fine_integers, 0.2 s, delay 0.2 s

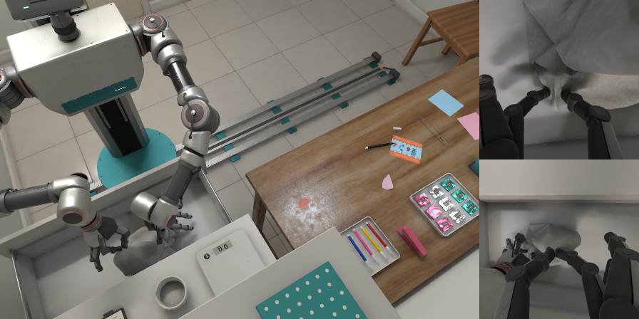R 634 -149 814, 30 11 -95, 11 -99 -8, 0, tips 0 -15 144, 23 77 145, 0 2 146, -23 87 141. L 572 -7 619, 3 7 -100, -33 -94 -8, 16, tips 0 12 144, 23 -99 132, 0 -22 146, -23 -99 132. Base. Camera 1050 36 1857, -42 25 -87, 50 87 1
63358,-14881,81350,-30022,-1499,-4705,0,0,-1471,14445,2303,7745,14506,0,177,14556,-2303,8720,14123,57233,-689,61916,-30226,5228,-227,1598,0,1157,14428,2303,-9938,13200,0,-2211,14625,-2303,-9876,13157,0,0,0

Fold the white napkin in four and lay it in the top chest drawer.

63393,-14879,81318,-30024,-1499,-4700,0,0,2127,12104,2303,7755,14499,0,-4324,10291,-2303,8897,14045,57249,-598,61680,-30180,5211,-241,2634,0,1218,14495,2303,-9955,13191,0,-3100,14674,-2303,-9883,13149,0,1,1
